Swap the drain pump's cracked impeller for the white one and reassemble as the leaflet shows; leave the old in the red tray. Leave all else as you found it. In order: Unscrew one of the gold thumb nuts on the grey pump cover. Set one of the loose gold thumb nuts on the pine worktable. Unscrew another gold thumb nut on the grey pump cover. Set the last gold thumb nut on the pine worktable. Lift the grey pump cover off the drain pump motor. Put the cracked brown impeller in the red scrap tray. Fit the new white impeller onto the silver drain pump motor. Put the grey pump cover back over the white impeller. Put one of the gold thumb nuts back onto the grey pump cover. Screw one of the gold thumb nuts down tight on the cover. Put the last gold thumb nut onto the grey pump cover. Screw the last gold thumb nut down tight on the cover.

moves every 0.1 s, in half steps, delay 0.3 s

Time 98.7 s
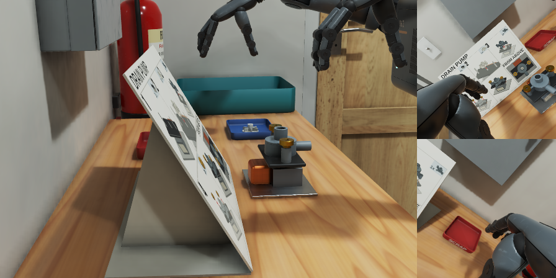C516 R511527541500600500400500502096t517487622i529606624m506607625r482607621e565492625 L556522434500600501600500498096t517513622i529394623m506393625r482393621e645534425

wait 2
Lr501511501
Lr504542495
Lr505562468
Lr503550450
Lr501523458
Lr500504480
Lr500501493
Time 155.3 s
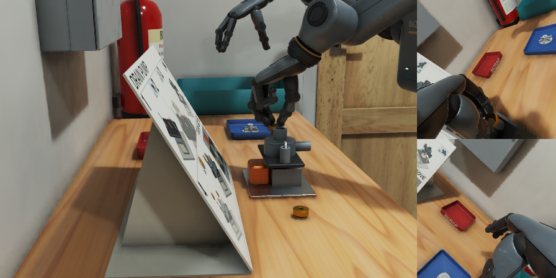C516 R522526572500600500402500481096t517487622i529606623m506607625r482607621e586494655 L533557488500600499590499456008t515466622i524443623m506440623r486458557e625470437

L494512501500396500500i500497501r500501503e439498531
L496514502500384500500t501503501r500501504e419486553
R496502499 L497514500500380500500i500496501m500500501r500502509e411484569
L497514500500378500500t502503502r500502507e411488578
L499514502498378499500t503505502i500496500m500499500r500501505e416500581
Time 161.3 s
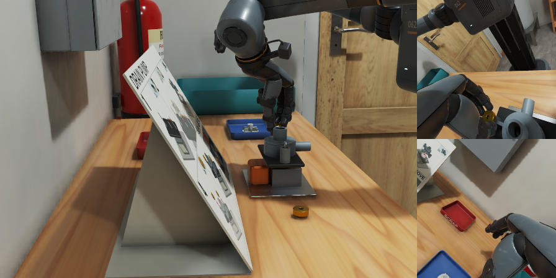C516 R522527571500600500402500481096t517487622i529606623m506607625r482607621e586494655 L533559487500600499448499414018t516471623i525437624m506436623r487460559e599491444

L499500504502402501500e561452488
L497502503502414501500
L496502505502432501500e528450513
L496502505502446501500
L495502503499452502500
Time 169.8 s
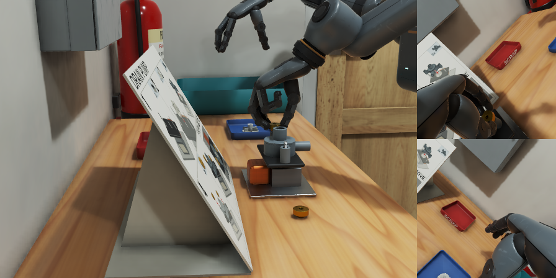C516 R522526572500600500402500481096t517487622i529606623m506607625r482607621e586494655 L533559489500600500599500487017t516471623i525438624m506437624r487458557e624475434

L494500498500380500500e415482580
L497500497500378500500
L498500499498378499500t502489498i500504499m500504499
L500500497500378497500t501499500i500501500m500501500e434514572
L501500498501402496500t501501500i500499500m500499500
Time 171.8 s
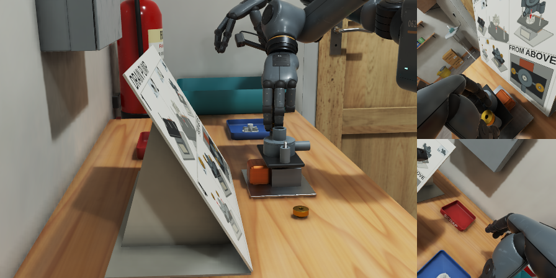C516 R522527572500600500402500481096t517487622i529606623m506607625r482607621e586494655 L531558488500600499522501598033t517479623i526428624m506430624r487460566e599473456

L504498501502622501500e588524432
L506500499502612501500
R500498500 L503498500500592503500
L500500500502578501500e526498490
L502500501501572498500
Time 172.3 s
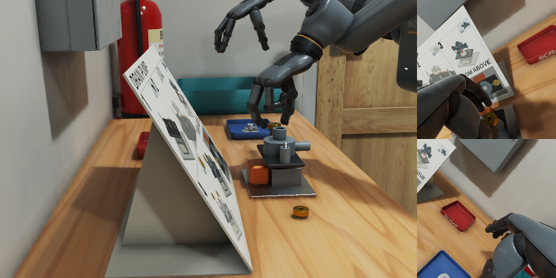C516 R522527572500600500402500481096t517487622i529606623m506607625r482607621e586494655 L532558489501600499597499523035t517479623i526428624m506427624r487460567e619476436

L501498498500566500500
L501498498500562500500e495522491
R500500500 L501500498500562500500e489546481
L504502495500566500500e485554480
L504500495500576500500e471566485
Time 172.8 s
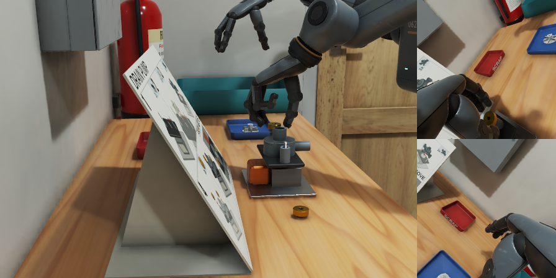C516 R522526572500600500402500481096t517487622i529606623m506607625r482607621e586494655 L533558489500600499587499451035t517479623i526428624m506427624r487460567e626476433

R500500500 L504498498501588498500
L504500498501600498500
L501498498500612500500
L500500497498618499500
L498502499498622499500
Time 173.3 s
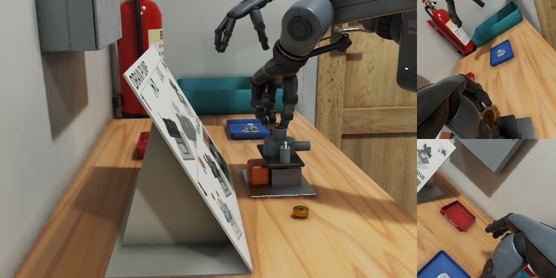C516 R522526572500600500402500481096t517487622i529606623m506607625r482607621e586494655 L533558488499600499538500408035t517479623i526428624m506427624r487460567e620490429

L498502499498622499500e411520575
L498502499498620499500e423506579
L498502499497620500500e437502575
L500504500496622502500e451482571
L497504500496622502500t500495500i500504500m500505500e470460563
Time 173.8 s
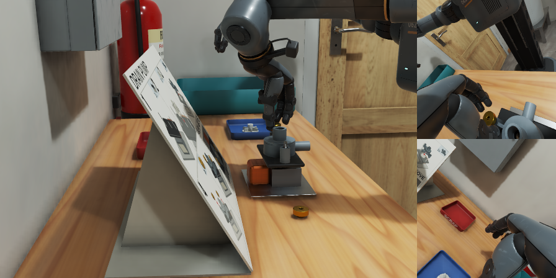C516 R522526572500600500402500481096t517487622i529606623m506607625r482607621e586494655 L533558487499600501437501423035t517479623i526428624m506427624r487460567e598500443

L497502500495622503500i499509500m500510500e482454547
L498502499494594501500i499506500m500504500
R501500498 L500500497494546501500t500496500i500504500m500505500
L500500497497512500500t500499500i500502500
Lt500496499i500501500m500502499e499492504
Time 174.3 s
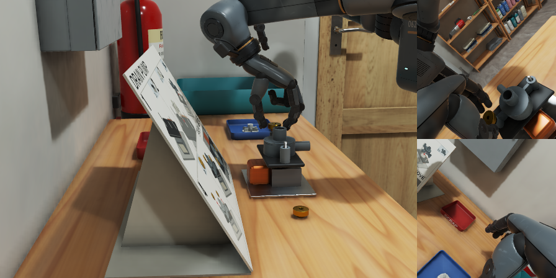C516 R522527572500600500402500481096t517487622i529606623m506607625r482607621e586494655 L532558487500600502403499523027t517475623i525432624m506432624r487460567e587494459

Lt501490497i500503499m500503498r500500497
Lt502483495i500506498m500506497
Lt502483495i499507498m500507498r500500497
L503498497500474500500t501483495i499508498m500508498r500500497
L503498497500426500500r500500497
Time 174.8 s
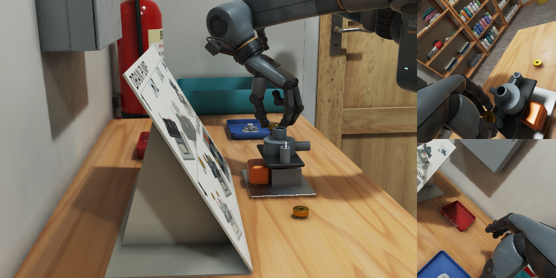C516 R522527572500600500402500481096t517487622i529606623m506607625r482607621e586494655 L532559487500600501409500543020t517473623i525437624m506436624r487460566e587493460

L504498498498392499500r500500497e509504482
L504498498500380497500r500500497
L504498498501378498500t503482495e533492450
L503498500501378498500r500499498
L503498500500378500500
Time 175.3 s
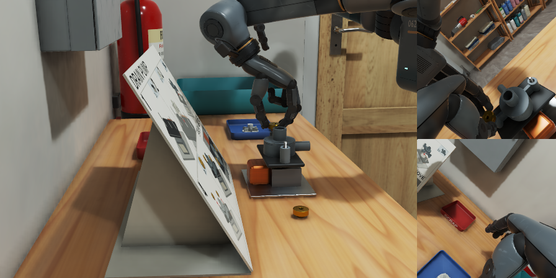C516 R522527572500600500402500481096t517487622i529606623m506607625r482607621e586494655 L532559487500600500400500498017t516472623i525438624m506438624r487460561e587494459

L503498500501378498500
L503498500501378498500t503483495r500499499
L502498501501378498500
L500498503500384500500e586458461
L499498502502396501500
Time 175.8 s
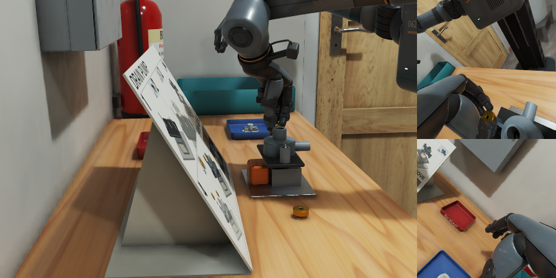C516 R522527572500600500402500481096t517487622i529606623m506607625r482607621e586494655 L533559488500600499458499409017t516471623i525438624m506437624r487459558e601491442

L499500502502408501500e556450494
L499500502502422501500
L499500502502438501500
L497500503502448501500e511450524
R500500500 L495500503500450500500e505450529
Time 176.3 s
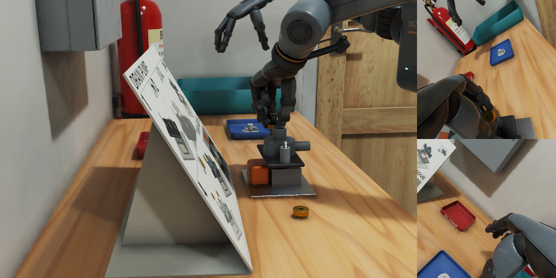C516 R522526571500600500402500481096t517487622i529606623m506607625r482607621e586494655 L533559488500600499554499416017t517471623i525437624m506437624r487458557e620480433

L496500502500448500500e504478514
L496500502500444500500e506516487
L496500502500438500500e501540473
R500500500 L496500499500434503500e493546477
L496500499500424503500
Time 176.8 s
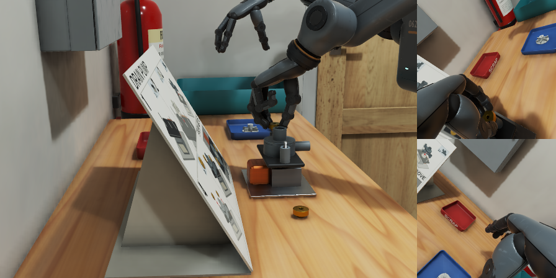C516 R522527572500600500402500481096t517487622i529606623m506607625r482607621e586494655 L533559488501600500589499454017t517471623i525438624m506438624r487458557e624470438

L493500499500404500500
L492500501500388500500
R497502500 L493500499500380500500e416480566
L494500501500378500500
L494500501498378499500e415492583
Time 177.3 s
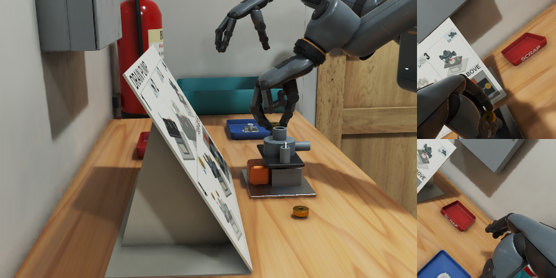C516 R522526572500600500402500481096t517487622i529606623m506607625r482607621e586494655 L533559489500600500598500519017t517472623i525438624m506438624r487458557e620476436

L496502499500378497500t502489497i500504499m500504498
L498502499500378497500t501498500i500501500m500501500e434514572
L500502500500398497500t501501500i500499500m500499500
L500502503500444497500t501501500i500498500m500499500
R500500497 L500500503t501502500i500498500m500499500
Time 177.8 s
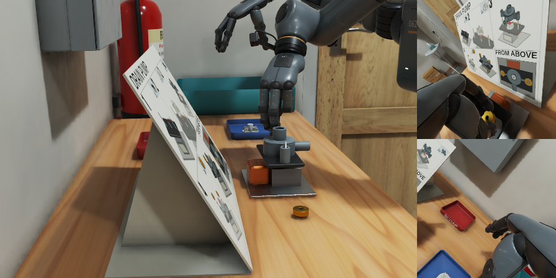C516 R522526572500600500402500481096t517487622i529606623m506607625r482607621e586494655 L531558488499600500525500597018t515472623i525439624m506438624r487458557e599474454

Lt500503500i500497500m500499500
L502500501501500498500t500506500i501492500m500493500r500501503
Lt500504500m500491499r500501505
Li501494500m500494500r500501505
Lt501501500r500501505
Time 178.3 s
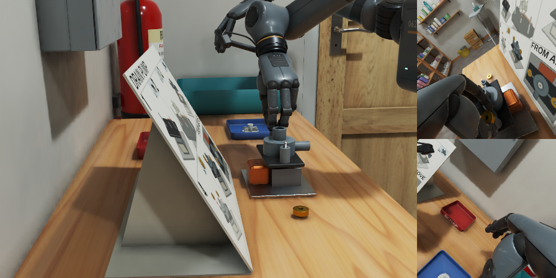C516 R522527571500600500402500481096t517487622i529606623m506607625r482607621e586494655 L531558487499600499479501598023t516475623i525436624m506435624r487458557e593476462

Lr500501505
L502498501500518500500
L500498500500562500500e528482471
L500496500499600502500
L501496498499616502500
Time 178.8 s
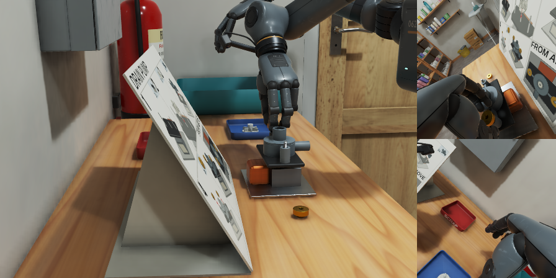C516 R522527571500600500402500481096t517487622i529606623m506607625r482607621e586494655 L531558488500600499479501598035t517479623i526428624m506427624r487460565e593476462

L501498498500620500500e576496422
L503498500500620500500
L503498503502618501500e587516424
L504500501502618501500
R500498503 L504502501502612501500t500496500i500503500m500504500
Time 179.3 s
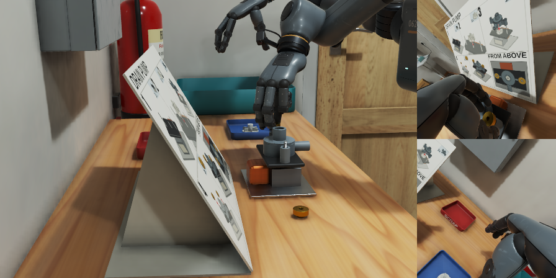C516 R522527571500600500402500481096t517487622i529606623m506607625r482607621e586494655 L531558488500600499559500581035t517479623i526428624m506427624r487460566e605473448

L504504498500596503500t500491500i499508500m500510500e551514469
L501502498502582501500t500497500i500500501m500501500
L502502501500570500500i500500501m500501500
R500502500 L500500500502540501500t500497500i500504500m500504500
Lt500497500m500505500
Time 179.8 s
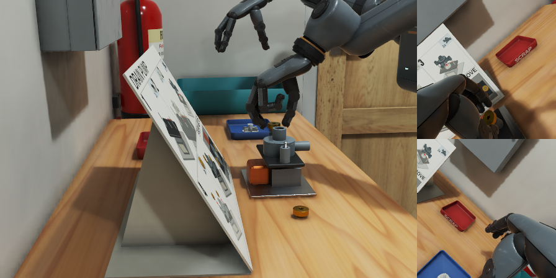C516 R522526572500600500402500481096t517487622i529606623m506607625r482607621e586494655 L533558489500600500600500491028t517476623i526431624m506431625r487460566e624478433

L498500499500502500500t500496500i500505499m500504500
L500500497t500495499m500501499
Lt501488497i500505499m500505498r500500497
L500500500t501482494i499508497m500507496
L500500500500492500500t501483495r500500497
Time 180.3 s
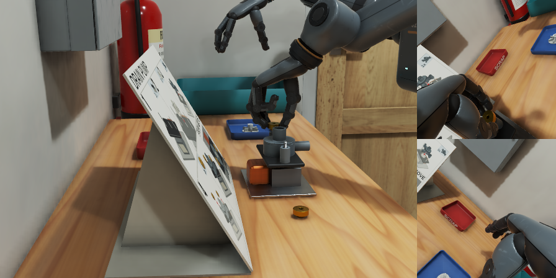C516 R522527572500600500402500481096t517487622i529606623m506607625r482607621e586494655 L533558489500600500592500460021t517473624i525436624m506436625r487460566e626477432

L498500499500462500500t501482495i499509498m500509497r500500497e495520493
L498500499500434500500t501483495i499509498r500500497e490530490
L498500499500416500500r500500497
L496500499500402500500r500500497
L496502499500394500500
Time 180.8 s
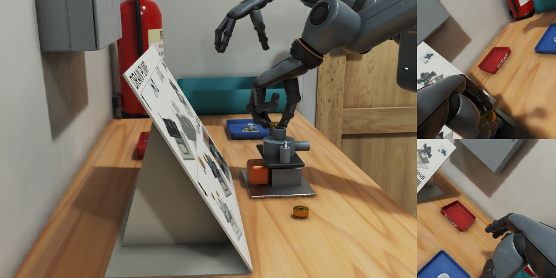C516 R522527572500600500402500481096t517487622i529606623m506607625r482607621e586494655 L533558489500600500596500471017t517471623i525437624m506437624r487460563e626479432

L497502497500392500500r500499498e424482552
L498502499501392498500
L498502499501392498500
L500504497500392497500m500507497r500499499e430490574
L501504498500392497500e437490578
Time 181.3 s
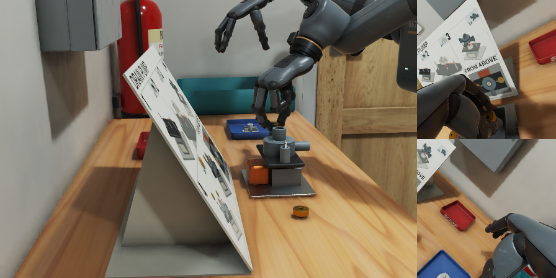C516 R522526572500600500402500481096t517487622i529606623m506607625r482607621e586494655 L532558489500600500583500556017t517471623i525438624m506437624r487460558e612479438

L501504498500390497500
L503506497501390496500e451504566
L503504500501412496500e467486566
L504498501500454497500e486478546
L503494500
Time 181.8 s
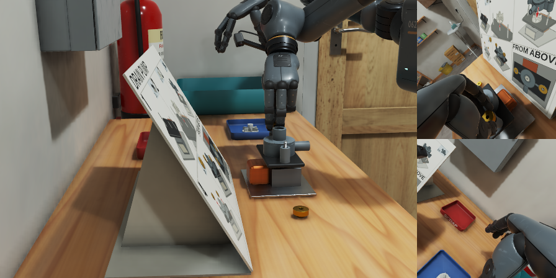C516 R522527572500600500402500481096t517487622i529606623m506607625r482607621e586494655 L532558488499600500496500600017t517471623i525438624m506437624r487458557e595478456

L503496500
hold
hold
L502504501
L503508500t501486496i500506498m500505498r500499499
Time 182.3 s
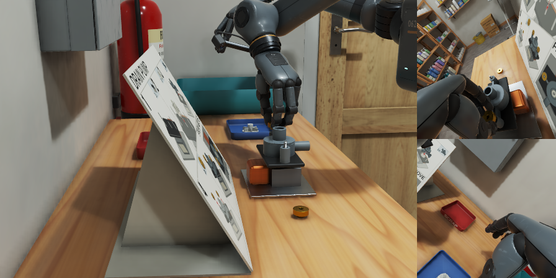C516 R522527572500600500402500481096t517487622i529606623m506607625r482607621e586494655 L532558487500600500457500590017t517471623i525438624m506437624r487458557e591475466

L503508500t500495499i500502499m500502499r500499500
Lt500501500i500499500m500499500r500501500
Lt500501500i500499500r500501501
Lt500501500i500498500m500498500
Lt500502500i500498500m500497500
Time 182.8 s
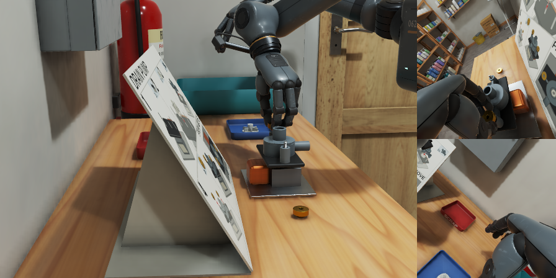C516 R522527572500600500402500481096t517487622i529606623m506607625r482607621e586494655 L532558487500600499457501590018t517472623i525437624m506437624r486457557e591476466

L500500500t500505500i501493500m500493500r500500501
Lt500507500i501492500m500493500r500501505
Lt500504500r500501505
L499500502t500501500r500501506
Lr500500505
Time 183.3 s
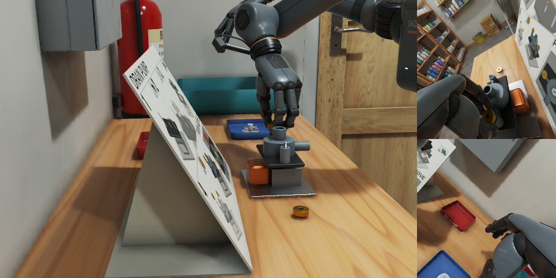C516 R522527572500600500402500481096t517487622i529606623m506607625r482607621e586494655 L532559487500600500457500590026t517476623i525433624m506433624r487458558e591476466

L500500500
Li500499501m500499501r500500502
L501498498
hold
hold
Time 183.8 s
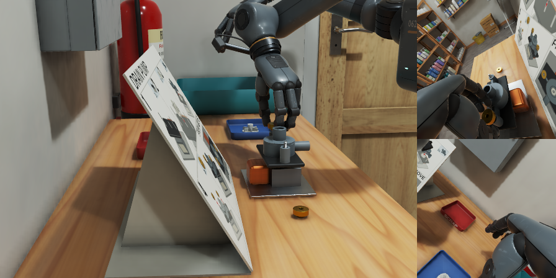C516 R522527572500600500402500481096t517487622i529606623m506607625r482607621e586494655 L532559488500600500457500590035t517479623i526427624m506428624r487459566e591476466

hold
L498498499502548501500e520482485
L497496500500596503500
L502494501500616503500i500500499
L500494500500618503500m500499500e560480435
L497498497499618502500
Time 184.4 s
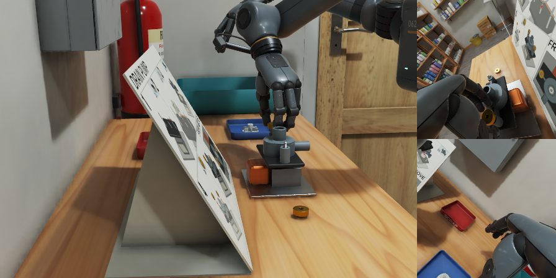C516 R522527572500600500402500481096t517487622i529606623m506607625r482607621e586494655 L531559487500600500469500595036t517479623i526427625m506427625r487460567e593474464

L498500499499618502500m500497500
L502500501500618503500m500499500e583516420
L503498500500618503500
L503498500502614501500
L503500500502608501500e560516461
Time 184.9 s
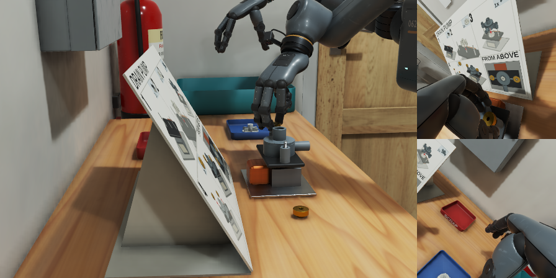C516 R522527572500600500402500481096t517487622i529606623m506607625r482607621e586494655 L532558488501600500569500572035t517479623i526427624m506427625r487460567e608471447

L500500500500592503500
L500498500500574503500
L500498500500564500500
L501498498500562500500e498508496
L501498498500562500500e493536484
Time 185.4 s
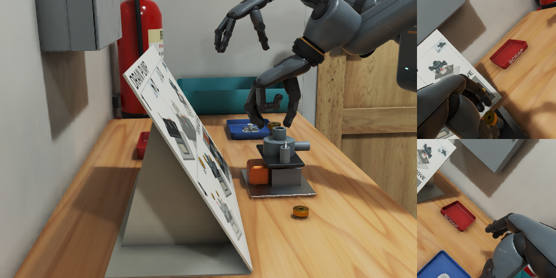C516 R522526571500600500402500481096t517487622i529606623m506607625r482607621e586494655 L533558489500600500598500480036t517479623i526427624m506427625r487460567e625475434

L504502495500564500500e490556477
L503502497500566500500e482562481
L503502497500572500500t500496500i500503500m500504500e470568486
L503502500500588500500t500490500i499508500m500510500
L501504498501592498500t500498500i500500501m500501500
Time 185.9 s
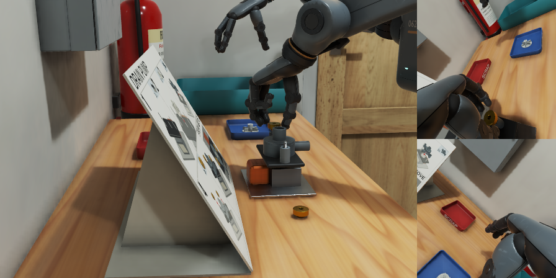C516 R522527572500600500402500481096t517487622i529606623m506607625r482607621e586494655 L533558488500600500571500430036t517479623i526427624m506427625r487460567e624481431

L500502500501560498500t500492499i500503500m500503499r500500498
Lt500498500i500503500m500501500r500500501
Lt500497500i499505500m500500501r500500501
L503498500500500500500t500502500i500502500m500499500r500500501
Lt501494498i500502499m500503498r500500499
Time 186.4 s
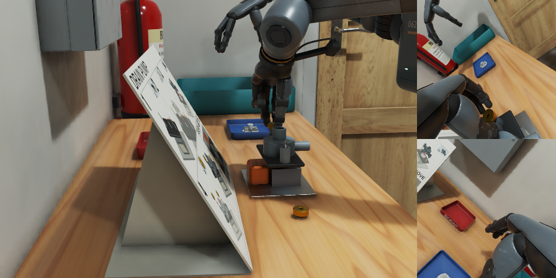C516 R522527572500600500402500481096t517487622i529606623m506607625r482607621e586494655 L532559488500600501511501401025t517473623i526431625m506432624r487460566e614494432

Lt501487496i500505498m500507497r500500497
L500502500498490499500t501493498i500503499m500504499
L500502500498456499500t500493498i500504499m500504499r500500497
L500500500498422499500t501491498i500505499m500505499r500500497
L499500502500412500500t501489497i500506498m500506498r500500497e553464486
